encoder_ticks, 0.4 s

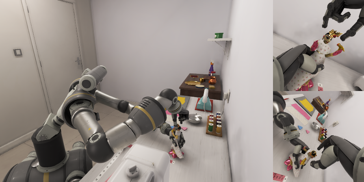R joints 144 83 -73 101 98 -70 -14, 719 -405 177, 10 -7 -99, 85 52 5, 26, tips 12 13 105, 12 65 105, 5 37 62, -8 34 55, -18 33 50. L joints 116 -21 -76 49 -72 13 -155, 709 -423 75, -40 -88 -26, -89 43 -12, 3, tips 13 -30 104, 18 -44 104, 3 -46 105, -11 -42 103, -23 -48 93. Torso joints 23. Camera 339 -943 567, 29 90 -32, 95 -31 -3
3687,2989,1221,3200,3158,1251,1886,26,12,13,105,12,65,105,5,37,62,-8,34,55,-18,33,50,3367,1810,1179,2606,1228,2199,284,3,13,-30,104,18,-44,104,3,-46,105,-11,-42,103,-23,-48,93,23

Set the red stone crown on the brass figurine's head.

3693,2985,1229,3195,3160,1237,1887,25,12,13,105,12,65,105,5,37,62,-8,34,55,-18,33,50,3368,1811,1179,2606,1228,2201,286,11,12,-24,105,18,-52,107,3,-54,107,-12,-49,105,-24,-52,94,23
